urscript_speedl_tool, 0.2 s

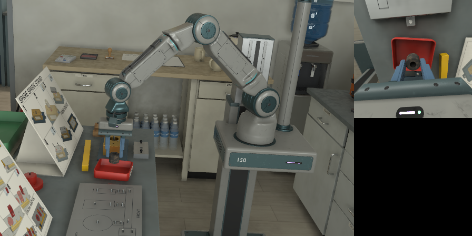R -156 656 1415, -1 100 -1, -100 -1 -8, 34. Base. Camera 734, 3 34 94, 100 -9 0

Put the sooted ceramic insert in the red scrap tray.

speedl(in_tool([-0.002, -0.003, 0.019, 0.00, 0.00, 0.00]), a=5)
rq_move(199)
set_base([0.000, 0.000, 0.00])
